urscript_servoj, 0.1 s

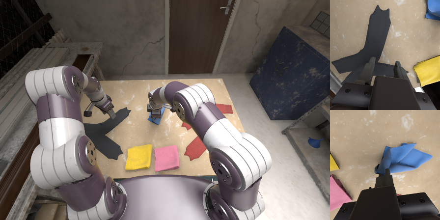R joints -30 25 46 65 -5 30 -55, 501 54 933, 24 9 -97, 97 -1 24, 3. L joints 17 22 29 86 3 38 -52, 478 307 976, 9 -1 -100, -53 -84 -3, 50. Torso joints 731. Base. Head 0 52. Camera 18 2 1600, 62 0 -79, 0 -100 0
servoj([-0.5251, 0.4390, 0.7944, 1.1259, -0.0945, 0.5251, -0.9679]) # right
rq_move(247) # right
servoj([0.2936, 0.3889, 0.4986, 1.5044, 0.0610, 0.6710, -0.9046]) # left
rq_move(120) # left
set_torso([0.731])
set_base([0.000, 0.000, 0.0000])
set_head([-0.0008, 0.9060])

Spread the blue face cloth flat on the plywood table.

servoj([-0.5480, 0.4458, 0.8170, 1.1554, -0.0733, 0.5294, -0.9606]) # right
rq_move(254) # right
servoj([0.2934, 0.3939, 0.5003, 1.5025, 0.0612, 0.6673, -0.8960]) # left
set_base([0.000, 0.000, 0.0001])
